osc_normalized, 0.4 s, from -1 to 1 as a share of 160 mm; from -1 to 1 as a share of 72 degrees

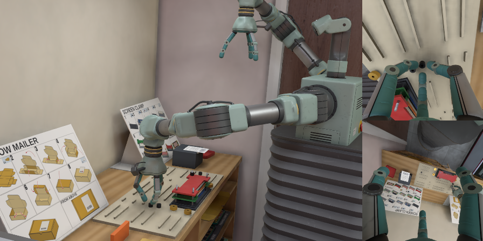R 381 2 512, 0 0 -100, 0 100 0, 142, tips 0 -82 147, 71 41 147, -71 41 147. L 470 452 40, 0 0 -100, 88 47 0, 22, tips 0 19 147, 17 -9 146, -16 -10 147. Base. Camera -282 1517 577, 51 -84 -20, -85 -53 6

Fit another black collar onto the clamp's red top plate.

[0.000, 0.000, 0.000, 0.000, 0.000, 0.000, -1.00, 0.000, 0.000, 0.000, 0.000, 0.000, 0.000, 0.000, 0.000, 0.000, 0.000, 0.002, -0.063, 0.000, 0.000, 0.000, 0.69, 0.000, 0.000, 0.000, 0.000, 0.000, 0.000, 0.000, 0.000, 0.000, 0.000, 0.000, 0.000]
